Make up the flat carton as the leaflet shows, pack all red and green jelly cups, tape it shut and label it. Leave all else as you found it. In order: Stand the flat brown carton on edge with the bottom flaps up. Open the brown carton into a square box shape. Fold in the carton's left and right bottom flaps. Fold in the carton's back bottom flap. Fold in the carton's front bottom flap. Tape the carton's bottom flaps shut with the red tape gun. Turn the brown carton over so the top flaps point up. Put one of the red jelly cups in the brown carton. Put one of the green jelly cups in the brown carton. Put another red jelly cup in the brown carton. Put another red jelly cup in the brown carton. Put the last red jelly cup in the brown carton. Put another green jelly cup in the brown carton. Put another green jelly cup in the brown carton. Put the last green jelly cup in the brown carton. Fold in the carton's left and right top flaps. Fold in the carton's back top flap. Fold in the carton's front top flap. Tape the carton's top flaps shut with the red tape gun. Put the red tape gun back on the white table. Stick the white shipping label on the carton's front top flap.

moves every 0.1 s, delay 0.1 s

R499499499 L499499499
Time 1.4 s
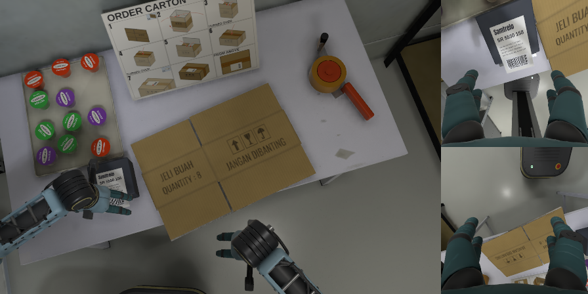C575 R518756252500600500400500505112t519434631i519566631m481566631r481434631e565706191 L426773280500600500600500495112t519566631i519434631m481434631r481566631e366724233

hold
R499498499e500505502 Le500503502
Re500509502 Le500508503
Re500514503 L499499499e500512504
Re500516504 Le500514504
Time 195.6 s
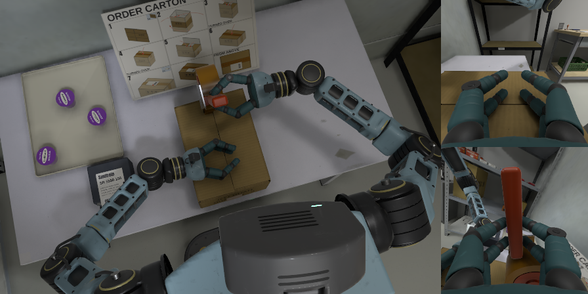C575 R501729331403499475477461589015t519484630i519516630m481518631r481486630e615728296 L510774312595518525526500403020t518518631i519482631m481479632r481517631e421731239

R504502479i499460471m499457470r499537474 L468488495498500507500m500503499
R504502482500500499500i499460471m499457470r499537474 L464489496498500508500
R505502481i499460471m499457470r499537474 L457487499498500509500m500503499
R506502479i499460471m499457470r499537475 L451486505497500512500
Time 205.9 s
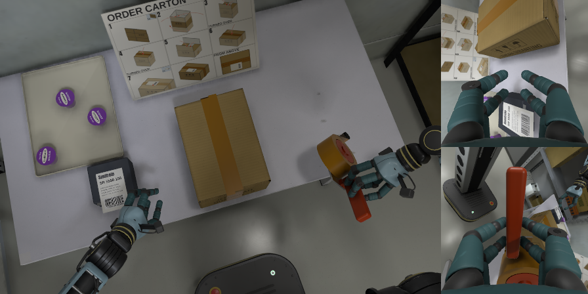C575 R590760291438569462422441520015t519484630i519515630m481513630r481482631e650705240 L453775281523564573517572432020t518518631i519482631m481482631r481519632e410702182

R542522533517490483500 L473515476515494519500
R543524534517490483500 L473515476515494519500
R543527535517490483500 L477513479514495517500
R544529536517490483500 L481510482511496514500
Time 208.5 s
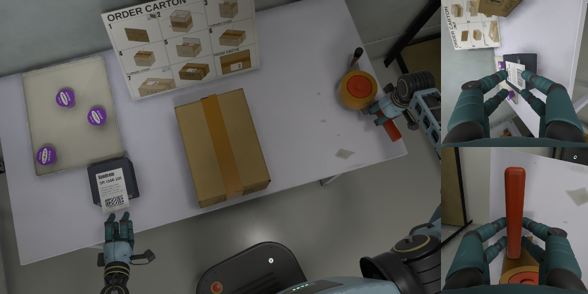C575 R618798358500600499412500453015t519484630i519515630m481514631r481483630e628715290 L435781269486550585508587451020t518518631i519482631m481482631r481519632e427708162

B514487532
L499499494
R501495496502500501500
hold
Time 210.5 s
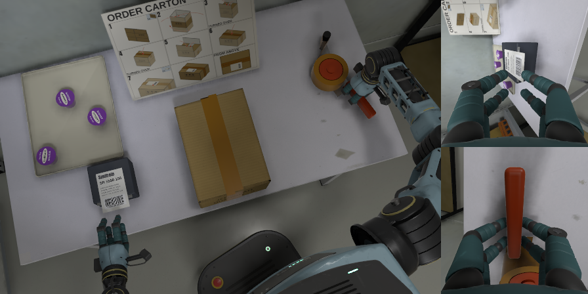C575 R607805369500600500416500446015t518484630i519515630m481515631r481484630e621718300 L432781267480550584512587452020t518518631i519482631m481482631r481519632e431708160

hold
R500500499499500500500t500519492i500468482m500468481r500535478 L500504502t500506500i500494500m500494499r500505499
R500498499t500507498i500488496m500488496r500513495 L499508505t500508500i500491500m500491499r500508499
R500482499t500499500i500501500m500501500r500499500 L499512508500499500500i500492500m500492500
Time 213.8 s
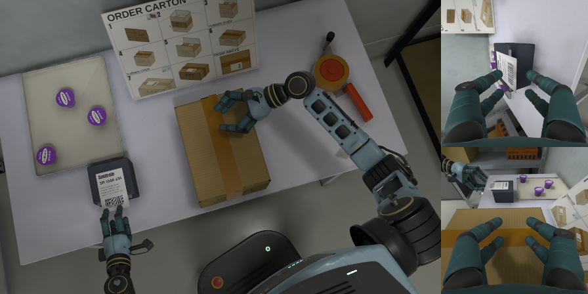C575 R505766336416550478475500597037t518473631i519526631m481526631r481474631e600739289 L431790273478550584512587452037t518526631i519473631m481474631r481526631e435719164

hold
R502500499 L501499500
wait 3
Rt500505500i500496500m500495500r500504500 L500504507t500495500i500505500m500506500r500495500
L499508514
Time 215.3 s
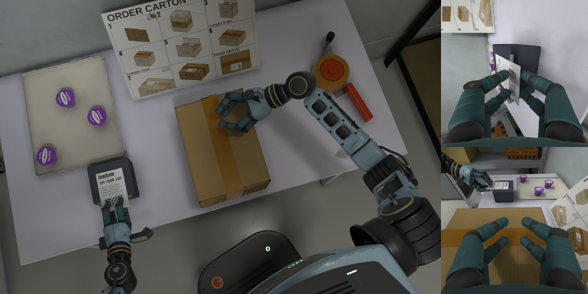C575 R505766336416550478475500597016t518484630i519517630m481515630r481483630e600739289 L430793280478550584513587452012t518514631i519486631m481489631r481514631e436724170

Rt500497501m500503501r500498501 Lt500496500i500505500m500506500r500495500
Ri500501501r500499501 L500499500t500496500i500505500m500506500r500495500
L500497500t500496500i500505500r500495500
Rm500501500 L500493500t500496500i500505500m500501500r500495500
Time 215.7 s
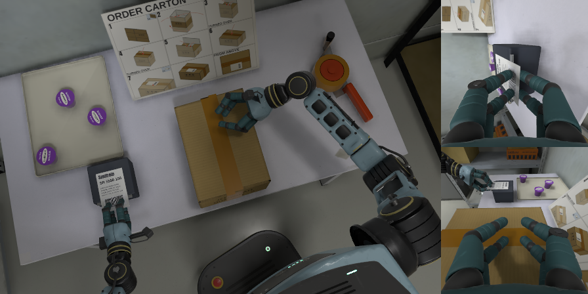C575 R505766336416550478475500597020t518482631i519518631m481517631r481482631e600739289 L430793281478550584513587452003t518510631i519491631m481493632r481510631e436724170

L500488502t500496500i500505500r500500499
L499482504t500495500r500501499
L499474504t500499499i500503498m500505498r500496498
L499467503t500496498i500508496m500510496r500490497
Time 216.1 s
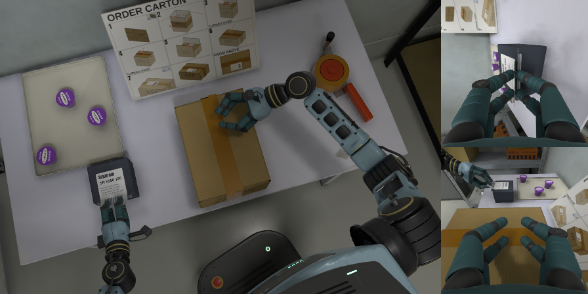C575 R505766336416550478475500597020t518482631i519518631m481518631r481482631e600739289 L429788282478550584513587452000t519507631i519493632m481493632r481509631e433721170

L500462503t500495497i500511494m500512495r500488496
L501461502i500509496m500510495
L503461505i500508496
L507462510e488482505
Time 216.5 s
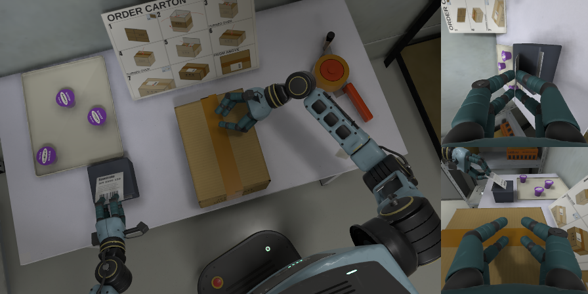C575 R505766336416550478475500597020t518482631i519518631m481518631r481482631e600739289 L429775283478550584513587452000t519507631i519495631m481495631r481507631e428713169

L519467521
L531472532
L543476542
L549478546500501500500
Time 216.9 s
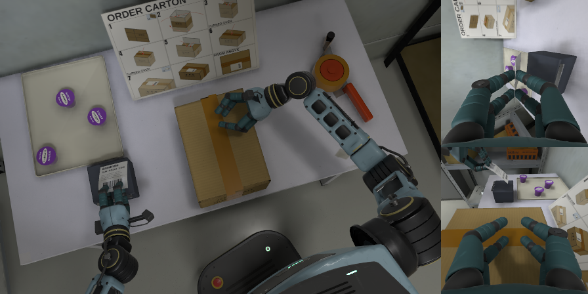C575 R505766336416550478475500597020t518482631i519518631m481518631r481482631e600739289 L438765292477550584513587452000t519507631i519495631m481495631r481507631e427715177

L552479547e513533551
L554481545e517530554
L557486539e522529552
L562491531e529528548
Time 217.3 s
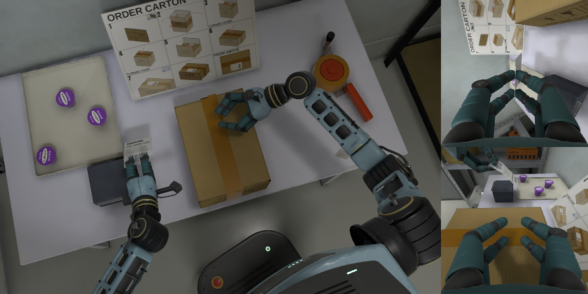C575 R505766336416550478475500597020t518482631i519518631m481518631r481482631e600739289 L456758308478550584513587452000t519507631i519495631m481495631r481507631e433726194

L567497522e535528542
L571501516e539526538
L571504512e542523535
L566505510
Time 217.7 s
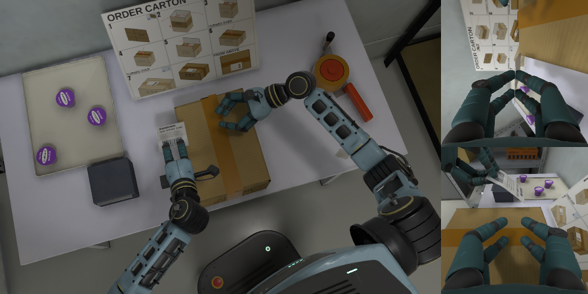C575 R505766336416550478475500597020t518482631i519518631m481518631r481482631e600739289 L479758315478550584513587452000t519507631i519495631m481495631r481507631e446736208

L548503506
L527502503
hold
hold
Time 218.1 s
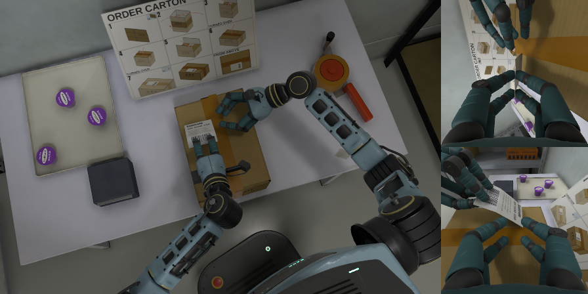C575 R506766336416550478475500597020t518482631i519518631m481518631r481482631e600739289 L492759318478550584513587452000t519507631i519495631m481495631r481507631e454739214

hold
hold
L500499499i500507497r500489495
L500501498
L501510495
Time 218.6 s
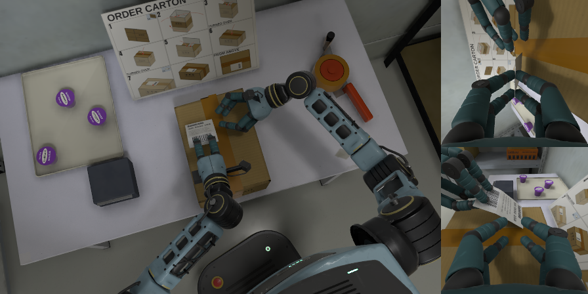C575 R506766336416550478475500597020t518482631i519518631m481518631r481482631e600739289 L492759317478550584513587452000t519507631i519495631m481495631r481507631e454739214

L501520492
L503526488
R498499498 L503526486
R488501492 L504524485
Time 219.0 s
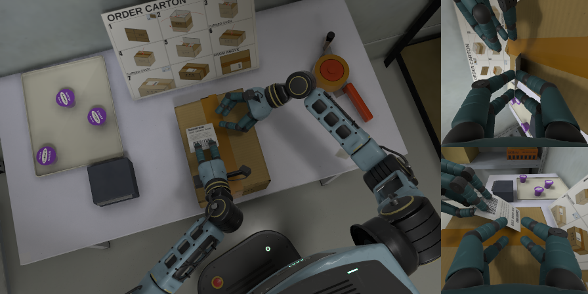C575 R505766336416550478475500597020t518482631i519518631m481518631r481482631e600739289 L493767314478550584513587452000t519507631i519495631m481495631r481507631e455741210

R476504485501500500500 L503521486e500502491
R462509480 L502515489
R456513479 L501509493
R462517482 L500505496
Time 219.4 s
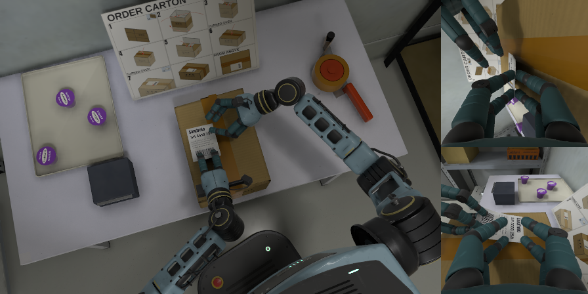C575 R495769331416550478475500597020t518482631i519518631m481518631r481482631e594741288 L494773311478550584513587452000t519507631i519495631m481495631r481507631e455741207

R473519486
R487518492 L500500499
R495516496
R499510498
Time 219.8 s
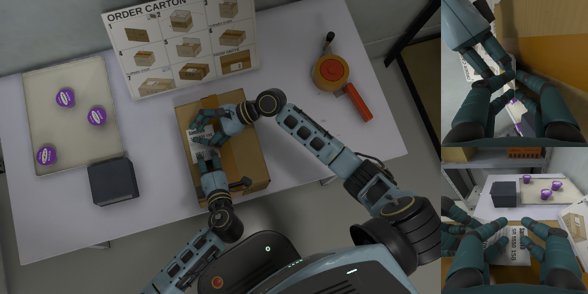C575 R488774328416550478475500597020t518482631i519518631m481518631r481483630e589742287 L494774311478550584513587452000t519507631i519495631m481495631r481507631e455741207

R501508498
Rr500498501
Rr500497502
R501507500
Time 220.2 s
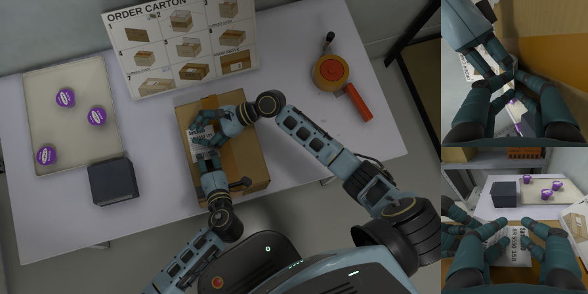C575 R488775328416549478475500597020t518482631i519518631m481518631r481484630e589742287 L493774311478550584513587452000t519507631i519494631m481495631r481507631e455741207

Rr500496502 L500500500
Rr500496503
hold
Rr500496503
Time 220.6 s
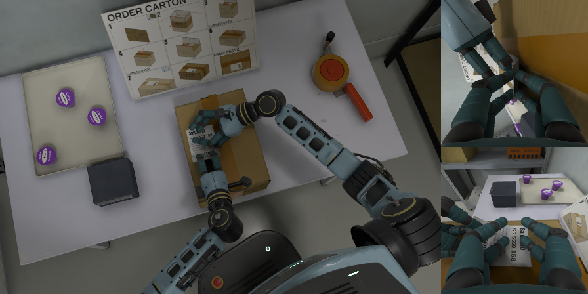C575 R488775328416549478475500597020t518482631i519518631m481518631r481483631e589742287 L493775311478550584513587452000t519507631i519494631m481495631r481507631e455741207

Rr500495502
Rr500495502 Lt500497498i500504498m500506497r500492496
Rr500495502 Lt500499499i500501499m500502499r500498499
Rr500495502 Lt500502500i500498500m500499500r500502500
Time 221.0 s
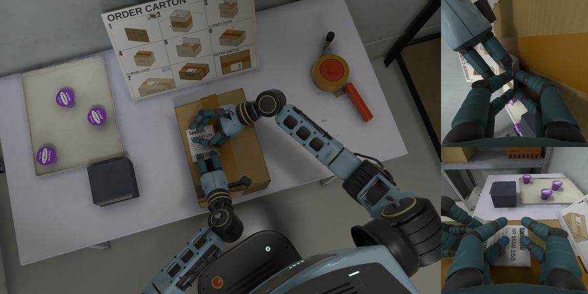C575 R488775328416550478475500597020t518482631i519518631m481518631r481483631e589742287 L493774311478550584513587452000t519508630i519494631m481494631r481507631e456741207

Lt500503500i500496500m500496500r500504500
Rr500495502 Lt500506500i500492500m500491500r500506500
Lt500515500i500485500m500483500r500515499
Rr500495502 Lt500515499m500486500r500515499
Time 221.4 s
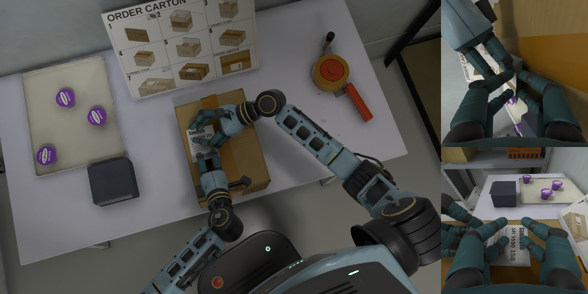C575 R488775328416550478475500597020t518482631i519518631m481518631r481483631e589742287 L493774311478550584513587452018t519519631i519485631m481484632r481519632e455741207

Lt500514499i500490500r500513498
Rr500494502 Lt500509499r500508498
Lt500508500r500506499
Lt500497500i500508498m500510497r500492499
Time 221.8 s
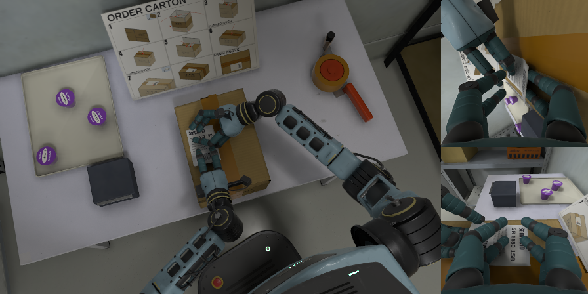C575 R488775328416550478475500597020t518482631i519518631m481518631r481482631e589742287 L493774311478550584513587452031t518527630i519479631m481477631r481526630e455741207

Lt500486497i500520493m500523491r500478494
Lt500476492i500533483m500535482r500465485
Lt500477491i500531482m500531482r500466483
Lt500487495i500514493m500514493r500479490
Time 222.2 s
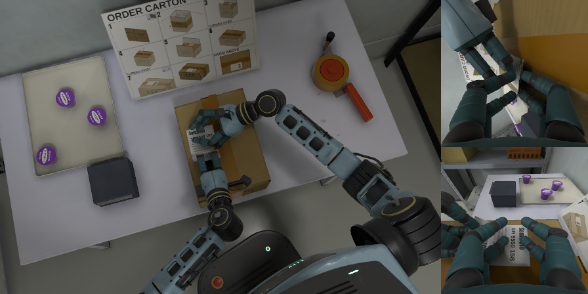C575 R488775328416550478475500597020t518482631i519518631m481517631r481482631e589742287 L493775312478551584513586451000t518514628i519500623m481499623r481513628e455741208

Lt500493499i500503501m500504501r500486496
Lt500498500i500497503m500498503r500492498
Rm500501500 Lt500501501i500495504m500496503r500497500
Rr500494503 Lt500503501i500494503m500495502r500501500
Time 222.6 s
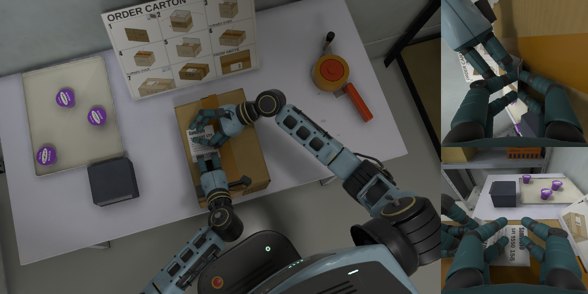C575 R488775328416550478475500597020t518482631i519518631m481518631r481482631e589742287 L493774311478550584513587451000t518514629i519498626m481497626r481512629e456741207

Lt500504501i500492503m500495502r500503500
Rm500501501 L500498498t500502501i500497501m500498501r500501500
R500506498 L501497498t500499500i500502499m500502500r500498500
Rr500493502 L501496498t500499499i500503498m500502499r500498499
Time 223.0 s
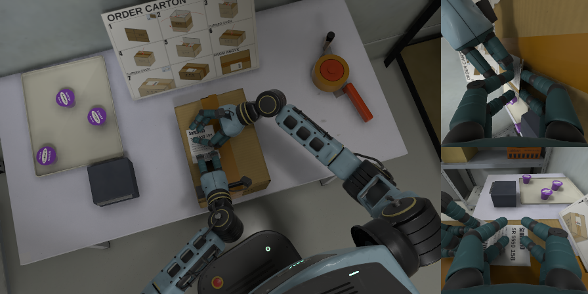C575 R488775328416550478475500597020t518482631i519518631m481518631r481483632e589742287 L494774311478550584513587452007t518517630i519494628m481495628r481516631e455741207

Lt500501499i500500499m500499499r500500499
L501497498t500505499i500492500m500491500r500504499
Rm500501500 Lt500509500i500485503m500484503r500508500
Lt500510500i500484503m500484503r500509500
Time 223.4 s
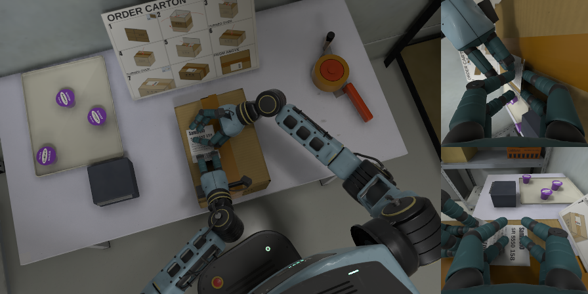C575 R488775328416550478475500597020t518482631i519518631m481518631r481482631e589742287 L494773311478550584512587452022t518524630i519486628m481486629r481522631e455741207

Lt500509501i500488503m500488503r500508500
Rr500493502 L501499498t500507501i500492502m500492502
L501498497i500495501r500504500
L502498495t500497500i500505499m500505499r500494499
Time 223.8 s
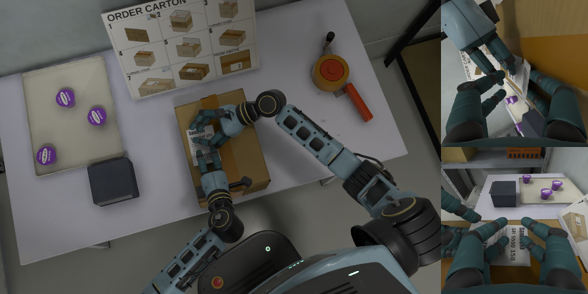C575 R488775328416550478475500597020t518482631i519518631m481518631r481482631e589742287 L494773311478550584512587452036t518530631i519478630m481477631r481529631e455741207

L502498493t500487497i500518494m500519493r500479494
Rm500501500r500493502 L502498491t500477493i500530487m500532486r500466487
R500499499500500500500 L500499499500500500500t500479493i500528486m500529486r500466485
Lt500491497i500512495m500513495r500478490
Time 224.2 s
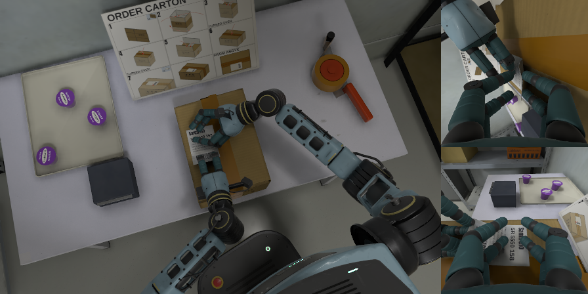C575 R488775328416550478475501597020t518482631i519518631m481518631r481478632e589742287 L494773310479550584512587452000t518511626i519501622m481501621r481514629e455741206

Lt500496500i500504501m500503501r500482492
Rr500499500 Lt500496500m500503502
Lt500494500i500504501m500505501r500482492
Rr500501499 Lt500493498i500506499m500506499r500481491
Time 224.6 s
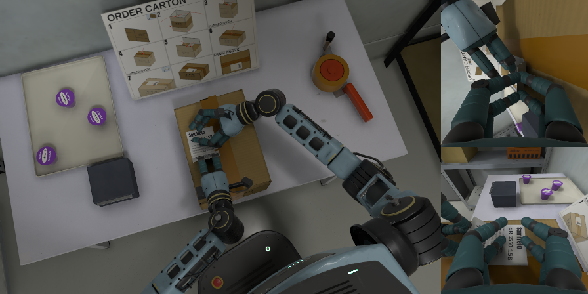C575 R488775328416550478475500597020t518482631i519518631m481519631r481477633e589742287 L494772310479550584512587452000t518510627i519503623m481503623r481512629e455741206

R500500499m500499500r500502499 Lt500492498i500507498m500507498
R500502499r500503499 L500500499t500497498i500503498m500503498r500491496
R500504499r500504499 L500499500t500501499i500500499m500500499r500501499
R500505499r500504499 Lt500503500i500497500m500498500r500503500
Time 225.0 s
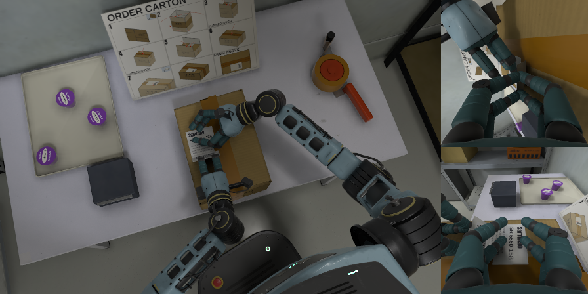C575 R488775328416549478475500597020t518482631i519518631m481518631r481478632e589742287 L494772310478550584512587452000t518510627i519503623m481502623r481512630e455741207

R500506499r500505499 L500498500t500505500i500495500m500495500r500505500
R500507499501500499500 Lt500514502i500481505m500481505r500511501
Rr500505499 Lt500518503i500478506m500478506r500512501
Rr500506499 Lt500520503i500478506m500478506r500513501
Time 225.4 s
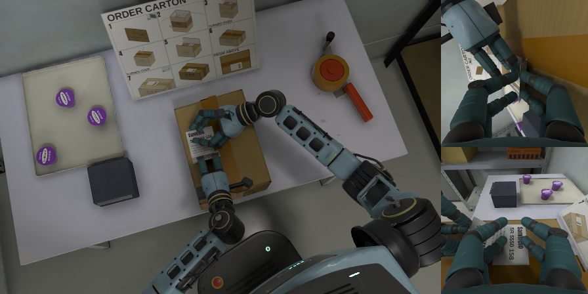C575 R488775328416549478475500597020t518482631i519518631m481519631r481479631e588742287 L494771310478549584512587452013t518519628i519490627m481490626r481520630e455741207

Lt500519503i500484504m500485504r500512501
Rr500506499 Lt500516503m500490503r500509501
Lt501513502i500494501
L498503503t500503501i500503500m500502500r500498499
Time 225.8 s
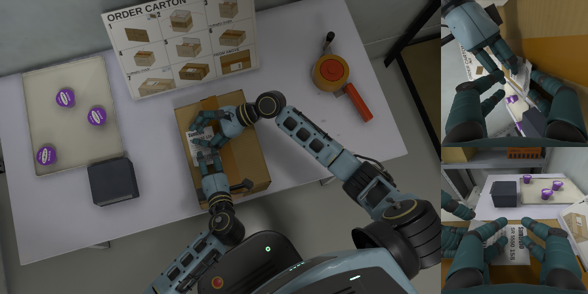C575 R488775327416550478475500597020t518482631i519518631m481519631r481481631e588742287 L494771309479550584513587452044t518535631i519475630m481475631r481535631e455741206

Rm500498500r500506499 L498502502500499500500t500485498i500518495m500518495r500478495
L498502499t500472493i500533486m500533486r500460487
Rm500498500r500507499 L499501497t500466487i500541475m500541475r500452476
R499500500500500500500m500498500 L499500500500500500500t500482493i500523487m500523487r500470486
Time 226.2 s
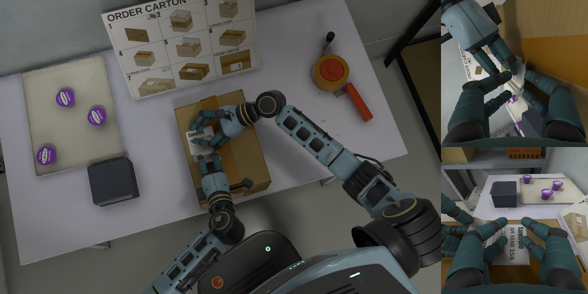C575 R488775328416549478475500597020t518482631i519518631m481517631r481479631e588742287 L494773310478550584513586451000t519515627i519502621m481501621r481513627e455742206

R500500499r500509499 Lt500488496i500508499m500509498r500479491
Rr500510498 Lt500491498i500502503m500503502r500482493
Rr500506499 Li500503502m500504502
Rm500501500r500499500 Lt500489496i500505500m500507499r500481491
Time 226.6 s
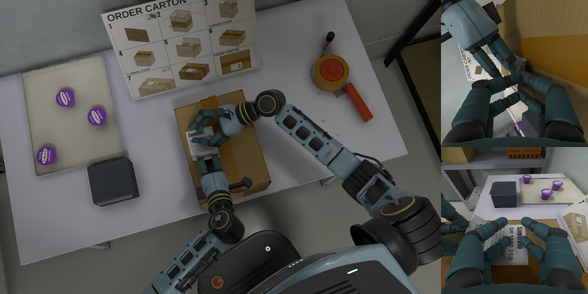C575 R487775328416549478475500597020t518482631i519518631m481517631r481487630e589742287 L494772309478550584513587452000t518513628i519504621m481502622r481511629e455742206

Rr500495501 Li500506499
Lt500492497i500502501m500503500r500485493
R500502499 Lt500494498i500498502m500499502r500489495
R500504499m500501500r500497500 L500499499t500504501i500485506m500486506r500501499
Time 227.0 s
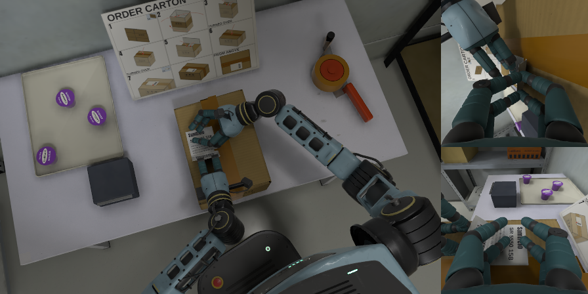C575 R487775328416549478475500597020t518482631i519518631m481517631r481484631e589742287 L494772309478550584513586452000t518513629i519503623m481502623r481512629e455742206

R501505499500500499500m500502501r500496501 Lt500514502i500470508m500472508r500514501
R501506499r500496501 L499499499t500517502i500468507m500470506r500519502
R501507499 L499499500i500476504
R501507499500500499500r500495501 Lm500488501
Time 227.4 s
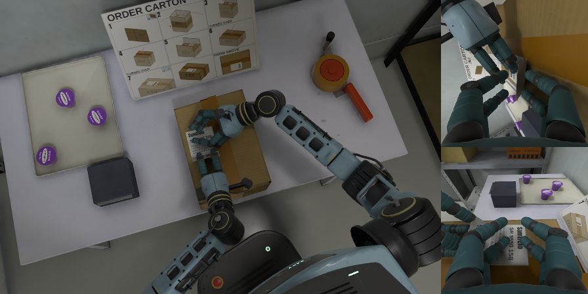C575 R487775328416549478475500597020t518482631i519518631m481517631r481484630e588742287 L494771309478550584513587452037t518528631i519475631m481475631r481526631e455741206

Rm500503501 Lt500502500
Rr500494501 Li500495500
Li500494500
Rm500504502r500494502 Li500493501
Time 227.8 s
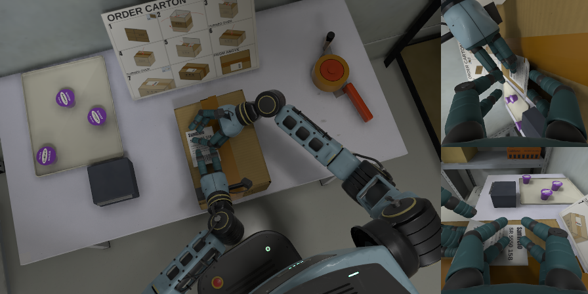C575 R487775328416549478475500597020t518482631i519518631m481516630r481484630e588742287 L494771309478550584513586452040t518530631i519474630m481471631r481530631e455741206

Rm500505502r500494502 L501499499i500493501
Rr500493502 L502499496500500501500i500493501
Rm500506502 L502499494i500492501
Rr500493502 L502499493
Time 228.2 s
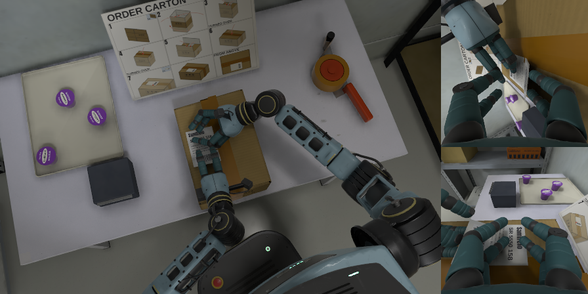C575 R487775328416549478475500597020t518482631i519518631m481516631r481483630e588742287 L494771308478550584512587452046t518530631i519468631m481471631r481530631e455742206

L502499493i500500501
Rm500507502r500492503 L502499493i500503500
L502499494
Rr500491503 L502499494i500503499
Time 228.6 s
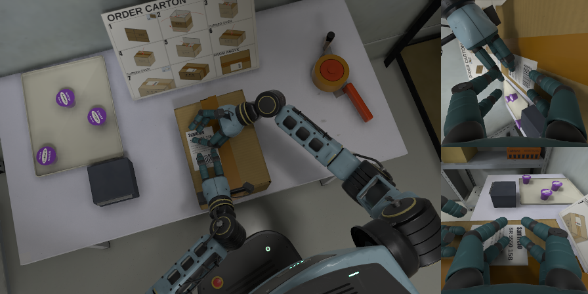C575 R487775328416549478475500597020t518482631i519518631m481517631r481484630e588742287 L495771306478550584512587451046t518530631i519468632m481471631r481530631e455742204

Rm500508502 L502499493
Rr500490503 L502500493
L502500493
Rm500508502r500489503 L502499493
